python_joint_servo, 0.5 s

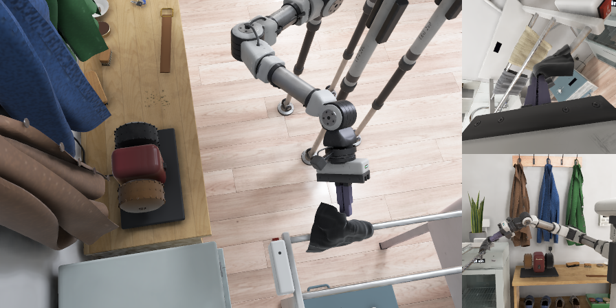R joints -17 101 -73 88 -111 56 -101, 530 660 1219, 19 84 -50, 65 -49 -58, 1. Torso joints 658. Camera 877 770 2147, -15 -34 -93, -93 36 1
arm.servo_j([-0.304, 1.770, -1.274, 1.534, -1.944, 0.980, -1.766])
arm.gripper.move(0.001)
torso.move(0.658)

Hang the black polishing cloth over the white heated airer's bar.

arm.servo_j([-0.272, 1.695, -1.345, 1.617, -2.048, 0.925, -1.693])
arm.gripper.move(0.000)
